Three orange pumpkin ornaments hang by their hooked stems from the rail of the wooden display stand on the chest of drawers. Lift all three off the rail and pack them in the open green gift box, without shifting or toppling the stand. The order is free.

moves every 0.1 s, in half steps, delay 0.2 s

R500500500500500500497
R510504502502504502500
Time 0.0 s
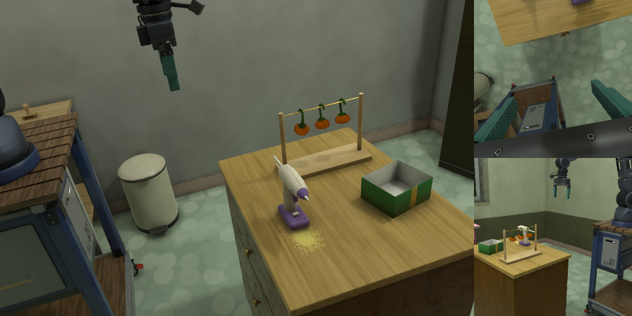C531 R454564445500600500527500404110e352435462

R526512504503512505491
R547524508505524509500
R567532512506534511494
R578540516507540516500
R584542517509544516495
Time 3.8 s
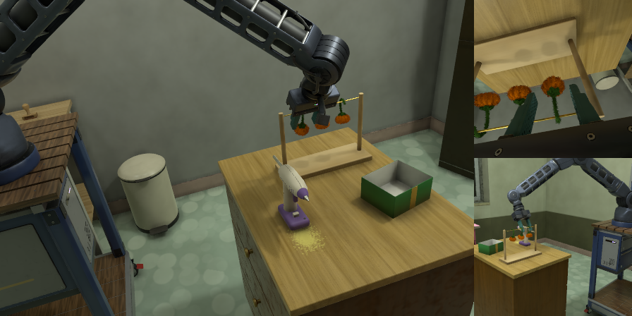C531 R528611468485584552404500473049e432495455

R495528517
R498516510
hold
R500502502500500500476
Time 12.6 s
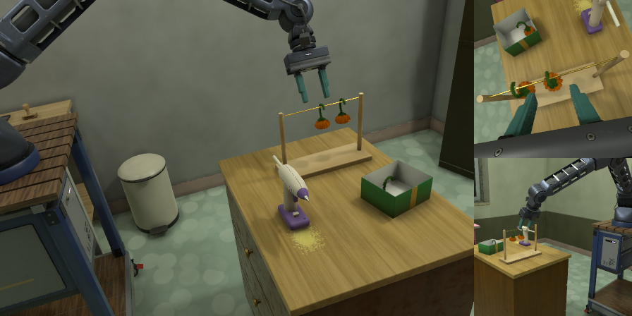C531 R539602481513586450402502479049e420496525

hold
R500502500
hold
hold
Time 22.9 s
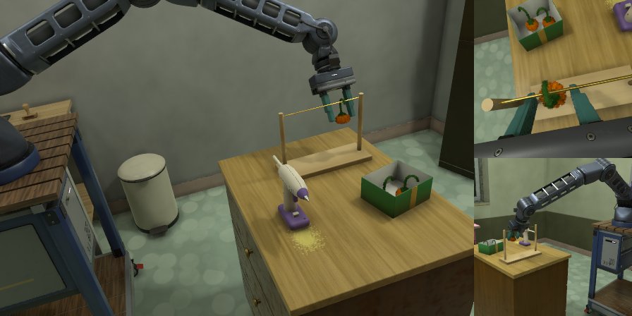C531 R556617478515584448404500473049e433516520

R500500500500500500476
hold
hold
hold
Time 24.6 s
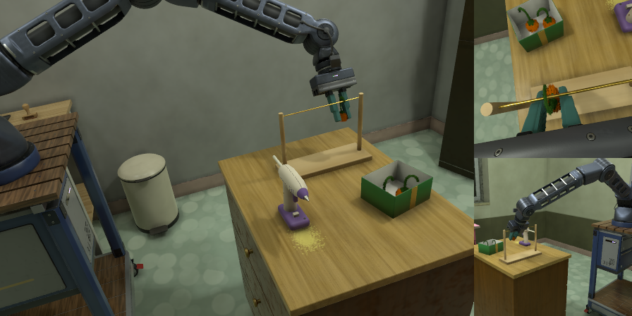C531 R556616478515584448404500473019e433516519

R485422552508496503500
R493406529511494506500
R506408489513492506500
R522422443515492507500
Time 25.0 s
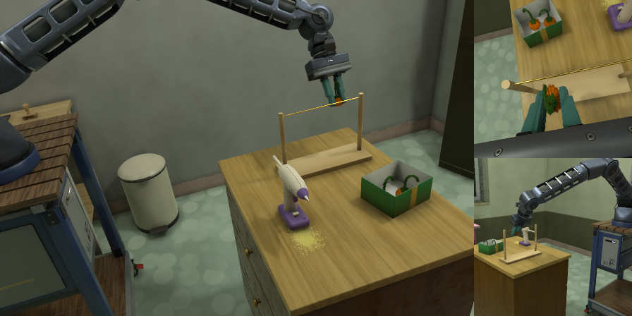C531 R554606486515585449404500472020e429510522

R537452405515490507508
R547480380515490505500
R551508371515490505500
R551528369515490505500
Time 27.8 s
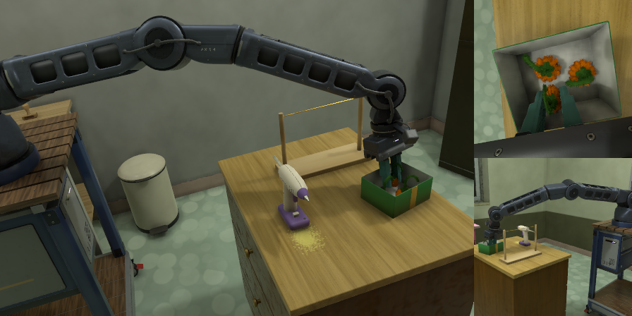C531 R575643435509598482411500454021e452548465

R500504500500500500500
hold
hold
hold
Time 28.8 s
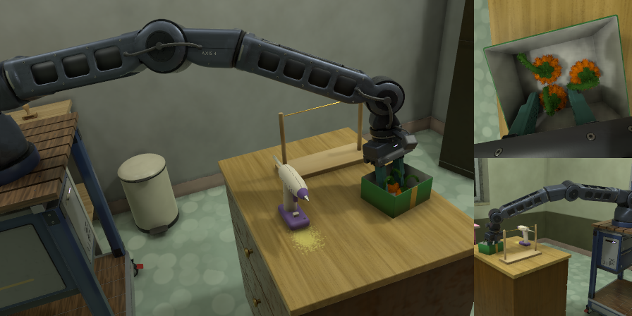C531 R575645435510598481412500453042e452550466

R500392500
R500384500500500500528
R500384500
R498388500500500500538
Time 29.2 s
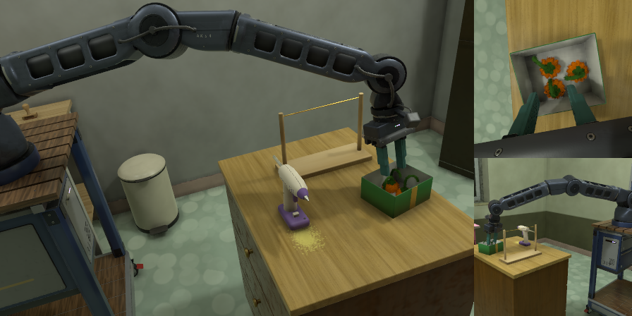C531 R575630435510598481412500453042e451541466

R500404500
R500424500
R500454500
hold
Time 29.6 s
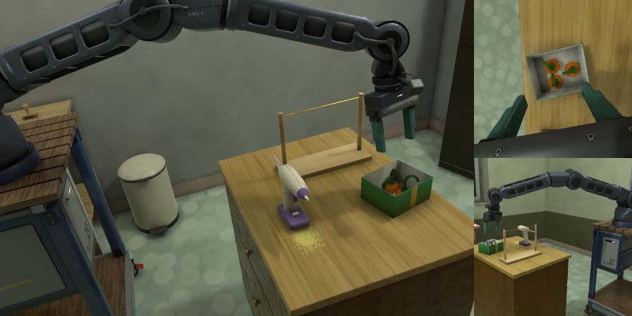C531 R575613435510598481412500453080e448531466

R500490500
hold
hold
hold
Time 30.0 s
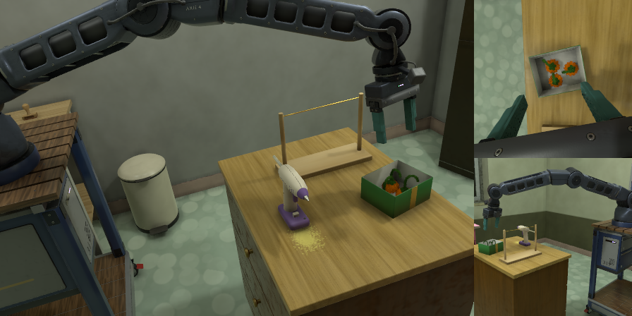C531 R575609435510598481412500453080e448529466

hold
hold
hold
hold
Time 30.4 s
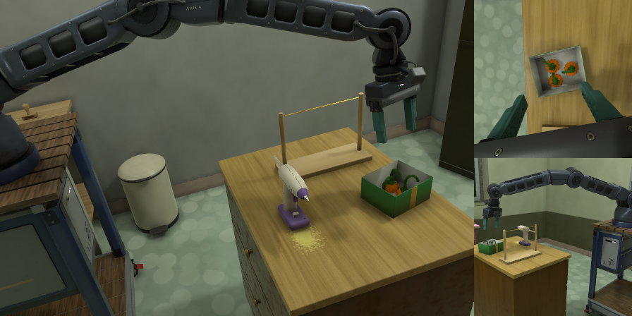C531 R575609435510598481412500453080e448529466

hold
hold
hold
hold
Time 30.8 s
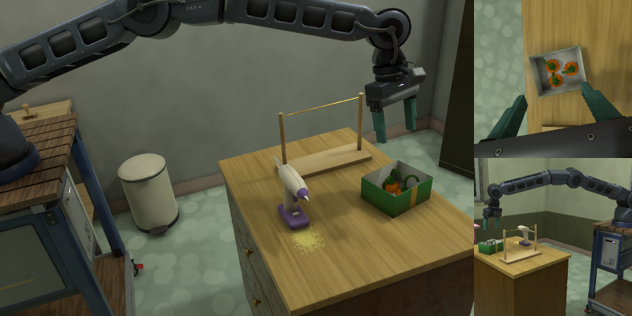C531 R575609435510598481412500453080e448529466

done
